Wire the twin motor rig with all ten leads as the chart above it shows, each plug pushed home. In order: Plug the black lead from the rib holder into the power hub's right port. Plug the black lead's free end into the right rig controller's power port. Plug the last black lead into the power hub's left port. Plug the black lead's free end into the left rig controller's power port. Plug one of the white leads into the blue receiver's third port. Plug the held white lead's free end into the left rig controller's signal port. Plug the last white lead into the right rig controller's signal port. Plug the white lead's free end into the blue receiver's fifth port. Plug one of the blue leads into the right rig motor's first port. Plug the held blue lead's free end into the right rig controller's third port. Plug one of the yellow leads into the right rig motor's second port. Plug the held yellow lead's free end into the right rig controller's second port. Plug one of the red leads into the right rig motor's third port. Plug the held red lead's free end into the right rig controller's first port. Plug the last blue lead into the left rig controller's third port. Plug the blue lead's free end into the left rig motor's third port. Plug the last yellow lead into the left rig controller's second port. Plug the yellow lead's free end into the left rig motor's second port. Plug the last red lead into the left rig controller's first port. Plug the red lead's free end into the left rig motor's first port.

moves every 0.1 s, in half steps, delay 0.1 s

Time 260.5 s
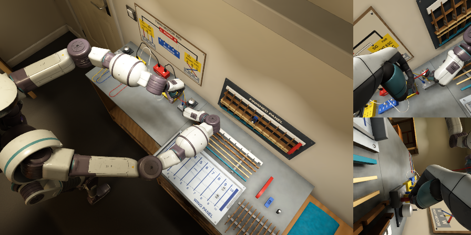C564 R516842432496565576404477514000t516555652i525565655m509554581e464788321 L496799427499600499431499428000t524450634i528434636m508444578e374743460

R501500504m500501498
R501500502m500501498
R501500502m500502498
Rt509533484i507462480m500501499
Rt509529487i507466483m500500501
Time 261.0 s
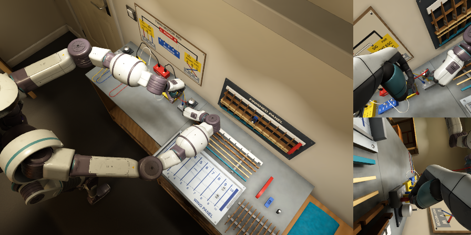C564 R516842432496566575404477514000t516555652i525565655m509556578e464788320 L497799427499600499431498428000t524450634i528434636m508444578e374743460

Rt509526489i506469485
Rt507516494i503479491m500499504
Rt506495499i500503499m500500507
Rt505481502i498515500m500501509
Rt503478502i495520500m500500508
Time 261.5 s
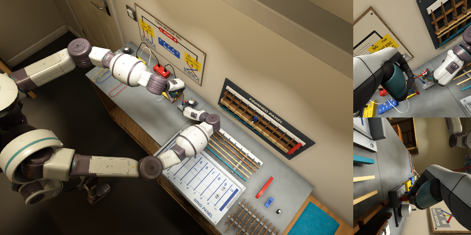C564 R516841432496566575404477514000t518549651i527569655m509555586e464787321 L497799427499600499431498428000t524450634i528434636m508444578e374743460

Rt504479502i495517499m500500506
Rt501492500i497506499m500499504
Rt500499500i499500500
Rt499503500i500498501
hold
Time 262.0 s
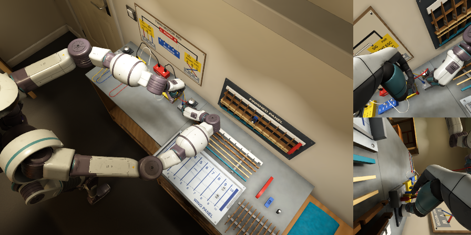C564 R516842432496566575404477514016t522533653i523583655m509554592e464788320 L497799427499600499431498428000t524450634i528434636m508444578e374743460

hold
hold
R499498498
R498490486
R494478473500502500500
R484468461502510501500e499488415
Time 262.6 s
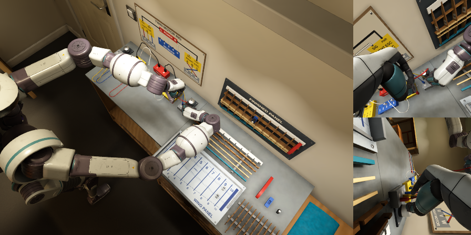C564 R516840430496566575404477515014t521534653i523582655m509554592e464787316 L497799427499600499431498428000t524450634i528434636m508444578e374743460

R472462456503518503500
R459466462506526505500
R453476474506534507500
R451480481509536508500
R449480482509536508500
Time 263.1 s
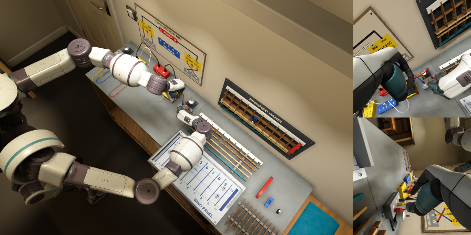C564 R507832422511564576410474536014t521534653i523582655m509554592e460784284 L497799427499600499431498428000t524450634i528434636m508444578e374743460

R449480484509536508500e467488403
R448480486508536506500e468484415
R439480499506534507500e474484433
R432480518506528505500e480492456
R432482545505516503500
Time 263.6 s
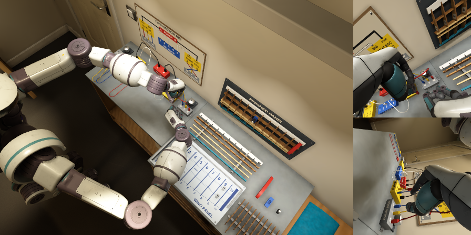C564 R493826419532561572428466561014t521534653i523582655m509554592e453780264 L497799427499600499431498428000t524450634i528434636m508444578e374743460

R442488563502506501500
R477502563
R515512550
R527514534
R521512521
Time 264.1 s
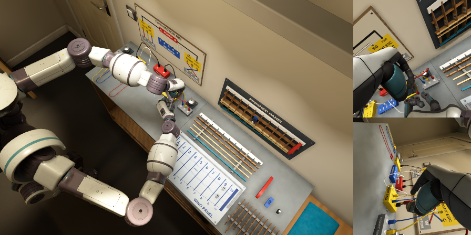C564 R487826433535561571431465564014t521534653i523582655m509554592e456785274 L497799427499600499431498428000t524450634i528434636m508444578e374743460

R512504511
Re503498503
hold
hold
hold
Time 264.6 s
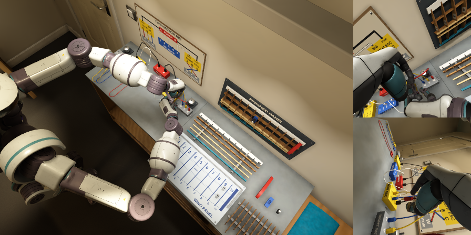C564 R489827435535561571431465564014t521534653i523582655m509554592e456785275 L497799427499600499431498428000t524450634i528434636m508444578e374743460

R500502500t501503500i501494500
Rt500505500i501493500
R498502501i501493500
Rt500505500i501493500
Rt500505500i501493500
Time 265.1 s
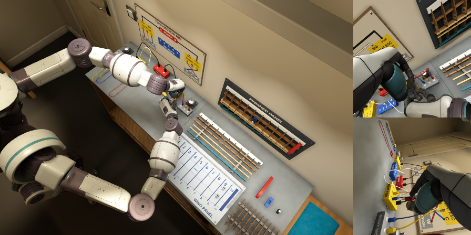C564 R489827435535561571431465564005t521539653i524574656m509554592e456786275 L497799427499600499431498428000t524450634i528434636m508444578e374743460

Rt500505500i501493500
Rt500502500i501494500
Rt501504499i501495498
Rt501508497i501491496m500500497
Rt501512496i501490495m500499496
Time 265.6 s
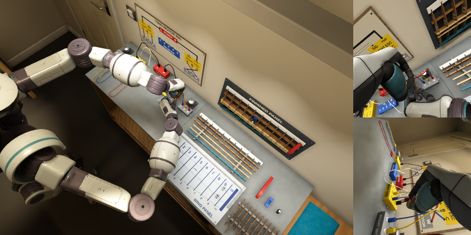C564 R489827435535561571431465564000t521541654i525569655m509555592e456786275 L497799427499600499431498428000t524450634i528434636m508444578e374743460

hold
Rt502512497i502490497m500500496
Rm500500496
Rm500500496 Lt502491493i502508494m500501503
Rm500500496 Lt501502497i500497498m500502509
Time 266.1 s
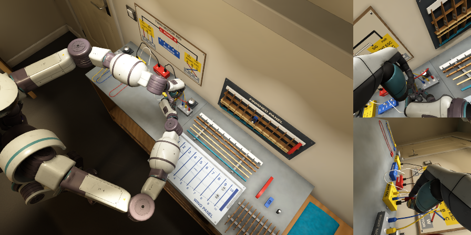C564 R489827435535561571431465564000t521542653i525569655m509554585e456786275 L497799427499600499431498428000t524450634i528434636m508444579e374743460

Lt500510499i499489500m500501508
Rm500500496 Lt500511500i498488501m500502510
Lm500500507
Rm500501497 Lt500504500i499497500
Lt500501500m500499502
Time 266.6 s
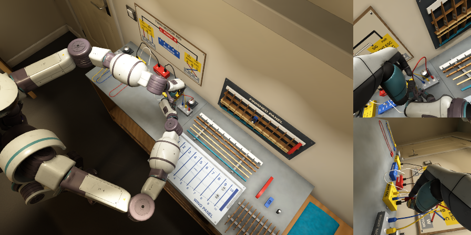C564 R489827435535561571431465564000t521542653i525569655m509554580e456786275 L497799427499600499431498428006t524461633i526422636m509446592e374743460

hold
hold
L500498500
L497482503
L495468504
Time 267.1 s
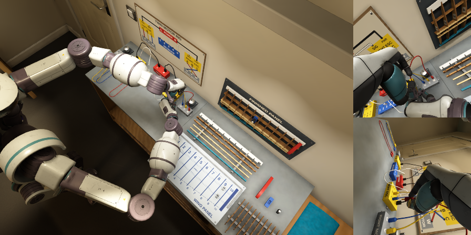C564 R489827435535561571431465564000t521542653i525569655m509555579e456786275 L497798427499600499431498428007t524461633i526422635m509446593e374742460

Re494514500 L495474504
Re487528500
Re485536500
Re484540503
Re482542503
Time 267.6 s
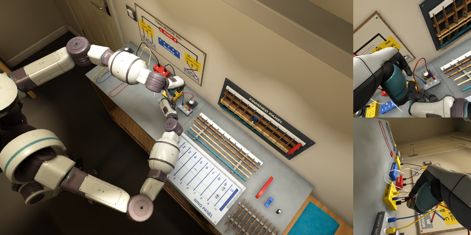C564 R489828435535561571431465564000t521542653i525569655m509555579e453793276 L496795428499600499431498428007t524461633i526422635m509446593e374741461

Re480542504
Re477546507 L500500500
Re476548509
Re476548511
Re475550514
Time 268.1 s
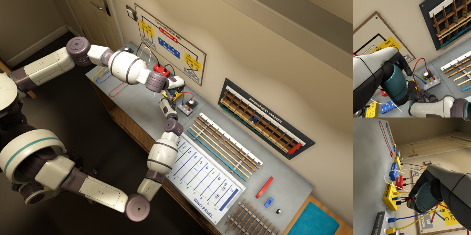C564 R489827435535561571431465563000t521542653i525569655m509555579e447805278 L496795428499600499431498428007t524461633i526422635m509446593e374741461

Re472552517
Re468554520
Rt503512497m500501499e468556524
Re466556527
Re464556532
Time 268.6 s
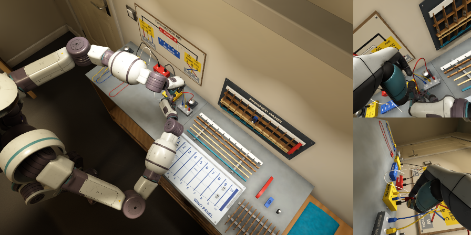C564 R489827435535561572431465563000t522542653i525569655m509556578e439820284 L496795428499600499431498428007t524461633i526422635m509446593e374741461

R495502506498506501500e470544524 L495486504500502500500
R484506515496516499500e483520505 L483462511500506500500e482474524
R472506525493526496500e496502493 L465452521500514500500e464470546
R464502532490530495500e498502499 L448464530500526500500e445484567
R458504535491532497500e486520517 L438488535500532500500e434502578
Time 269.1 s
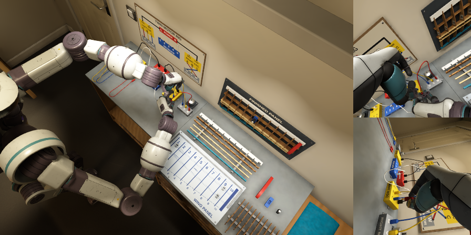C564 R485829439547563562442469575000t522542653i525569655m509556578e435826287 L489787431499600500423499436007t524461633i526422635m509446593e367736470

R460506539491534497500e469544543 L437496540498536501500e425508579
R462510541491534497500e451564565 L436500538498536501500e422512575
R463508543490536495500 L434502538498538501500e419514572
R462508547490536495500 L432502537498538501500e418516566
R465512558491534497500 L430500540498538501500e418516560
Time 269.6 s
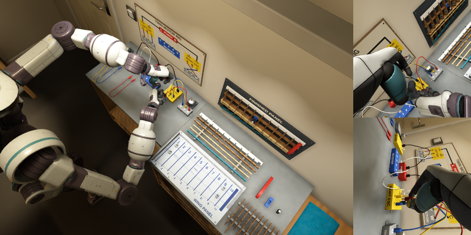C564 R475831449565566538468478592000t522542653i525569655m509556578e422841305 L472787441499600501406500465007t524461633i526422635m509446593e346739489

R473514571491528497500 L430498540498538501500e418514554
R484520580493518498500 L432502539499538502500e419518549
R498520578 L432504539499538502500e420518545
R510526560 L434504538496540501500e418520541
R516528539 L434500538496540501500
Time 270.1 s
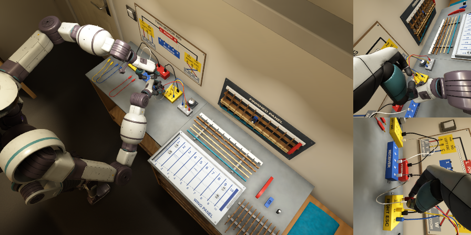C564 R473836467570567526481483597000t522542653i525569655m509556578e413847329 L453787452500600500400500500007t524461633i526422635m509446593e324743502

R521524521 L432498539498538501500
R523520506 L430500538499538502500
R522512496 L432500539499538502500
R517508489t500511497i501488496 L432502539498538501500e436514517
R510504491 L432504539498538501500
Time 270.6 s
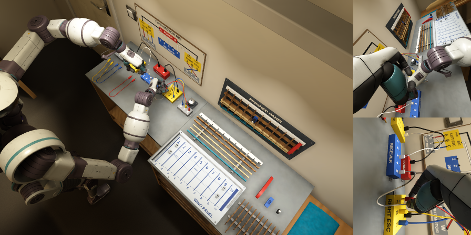C564 R478841469570566526480483597000t522542653i525569655m509556578e415846330 L435787462500600500406500535007t524461633i526422635m509446593e305748508

R503500497 L429506540499538502500
L421514544499538502500
L416524548499534502500e432524510
L412538547499528502500e425524508
L411550545499522502500e422528505
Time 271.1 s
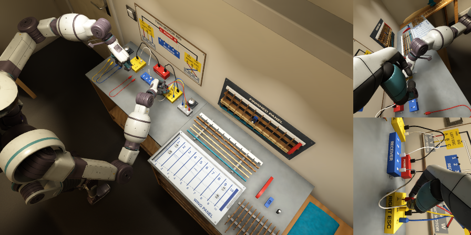C564 R479841469570566526480483596000t521542653i524569655m509556578e415846329 L414792473500600500422500562007t524461633i526422635m509446593e286754511

L415560542499514502500e419530501
L420570541499508502500e420528499
L424576539
L424576537
L423574536
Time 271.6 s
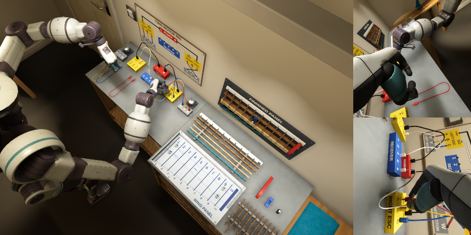C564 R479841469570566526480483596000t521542653i524569655m509556578e415846329 L392810484499600499426500568007t524461633i526422635m509446593e264762510

L423576536
L425576535e425512485
L427578536e430508483
L433582533e439512483
L442588528e449518484
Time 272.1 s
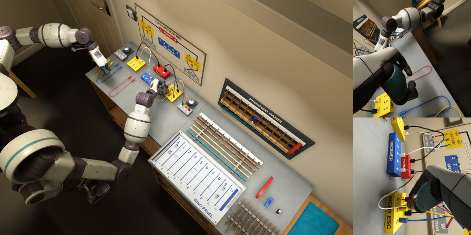C564 R479840469570566526480482596000t521542653i524569655m509556578e415846329 L372831493499600499426500568007t524461633i526422635m509446593e244767505

L461588518e471522488
L483578511e489522493
L495562504e501518496
L498544501
L502518499
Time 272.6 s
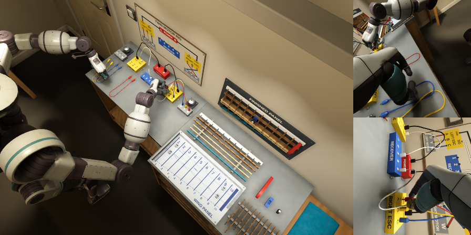C564 R479840469570566526480482596000t521542653i524569655m509556578e415846329 L366849495499600499426500568007t524461633i526422635m509446593e241772503

hold
hold
hold
R498502501 L500500500
R497504503
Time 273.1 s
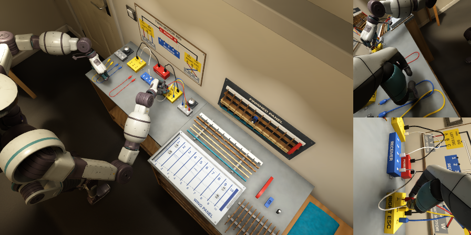C564 R479841469570566526480483596000t521542653i524569655m509556578e415846329 L366850495499600499426500568007t524461633i526422635m509446593e241772503

R497504503
hold
R500504500
R500506500
R499512498
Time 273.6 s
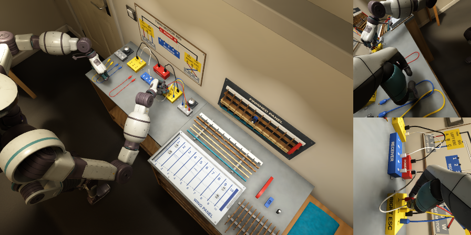C564 R478842469570566526480483596000t521542653i524569655m509556578e414846329 L366850495499600499426500568007t524461633i526422635m509446593e241772503

R499514498
R499510498
hold
hold
hold
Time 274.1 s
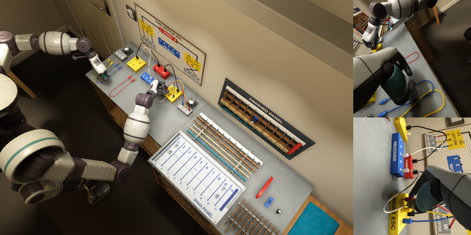C564 R478843469570566526480482596000t520542653i524569655m509556578e414847329 L366850495499600499426500568007t524461633i526422635m509446593e241772503

R502504499t503521493i504479492m500499502
Rt505534486i507466484
R502504499t506541481i508460478
R504506499m500501500
Ri508460478m500501499
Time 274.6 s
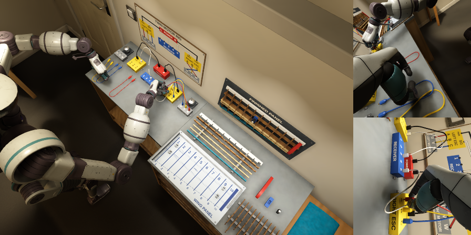C564 R478844469570566527480482596000t519544653i525568655m509555580e414847329 L366850495499600499426500568007t524461633i526422635m509446593e241772503

R503506497t507540481i508459478
R503510495m500500499
R505516494
R507520494
R507522494
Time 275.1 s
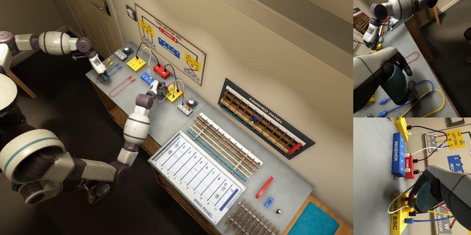C564 R478845468570566527480482596000t519545652i525569656m509556579e413847328 L366850495499600499426500568007t524461633i526422635m509446593e241772503

R507522494t508540482i509457477
R507520494
hold
R507518494
R506518498
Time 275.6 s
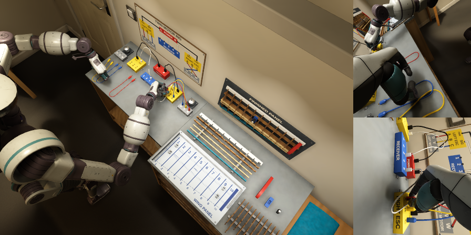C564 R478846468570566527480481596000t518547652i524571656m509556579e413847327 L366850495499600499426500568007t524461633i526422635m509446593e241772503

R504516501t509538482i510454476
R503508503
R504502505
R503502503
hold
hold
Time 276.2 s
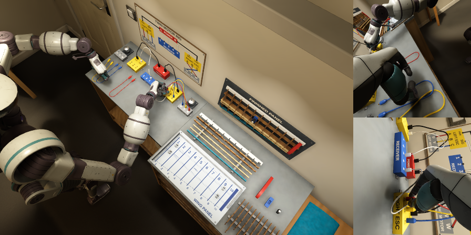C564 R478846468570566527480482596000t518546653i524570656m509556579e413847328 L366850495499600499426500568007t524461633i526422635m509446593e241772503

Rt508539482i508458478
Rt506528489i506468485m500499503
Rt504506497i501493496m500500507
Rt504490501i498514500m500499512
Rt504488501i498514499m500498510
Rt503488501i498513499m500500507
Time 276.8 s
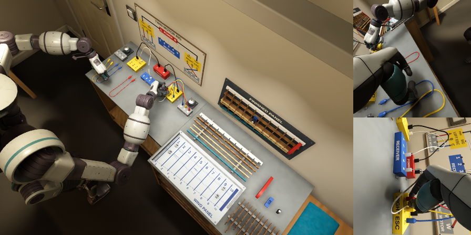C564 R478846468570566526480482596003t520542653i524575655m509555588e413847328 L366850495499600499426500568007t524461633i526422635m509446593e241772503

Rt501490500i499504499m500500503
Rt501491501
Rt501491501i500499500
Rt500501501i500498500
Rt500508499i501493499m500500497
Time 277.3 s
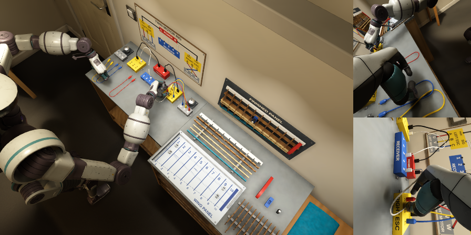C564 R478846469570566526480483596013t522535652i523583654m509554593e413847328 L366850495499600499426500568007t524461633i526422635m509446593e241772503

Rt500515497i502487497m500499496
R500500500t501516496i502486496
R487488498t500506499i500496499m500500496
R471474494t500497501i499506501m500500496
R450458486t500494502i499508502m500500496
